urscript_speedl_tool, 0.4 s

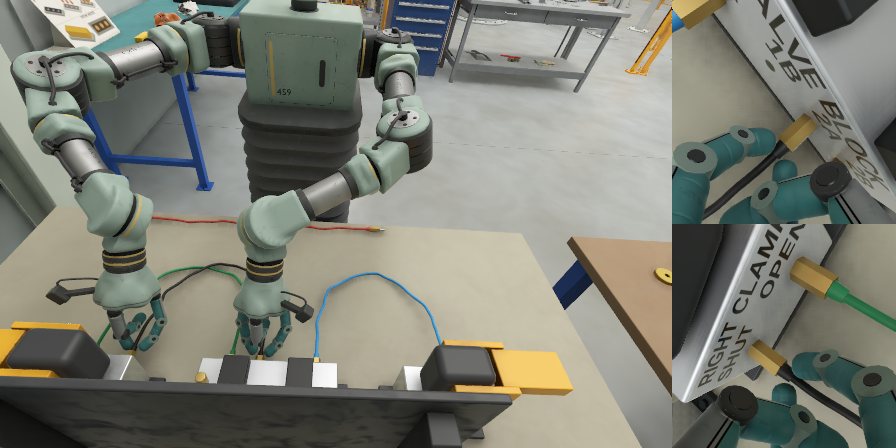R -314 576 269, -2 88 -47, 3 47 88, 23, tips 0 28 102, 13 7 146, -13 8 146. L -93 575 266, -5 89 -45, -8 -45 -89, 23, tips 0 -28 102, 14 -7 147, -14 -7 146. Base. Camera 1484, 5 69 72, 100 -7 0

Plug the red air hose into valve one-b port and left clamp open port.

speedl(in_tool([0.020, 0.030, -0.077, -0.01, 0.10, 0.19]), a=5) # right
rq_move(214) # right
set_thumb([0.000, 0.000, 0.000]) # right
set_index([0.000, 0.000, 0.000]) # right
set_middle([0.000, 0.000, 0.000]) # right
speedl(in_tool([0.017, -0.036, -0.080, 0.00, 0.11, -0.22]), a=5) # left
rq_move(213) # left
set_thumb([0.000, 0.000, 0.000]) # left
set_index([0.000, 0.000, 0.000]) # left
set_middle([0.000, 0.000, 0.000]) # left
set_base([0.000, 0.000, 0.000])
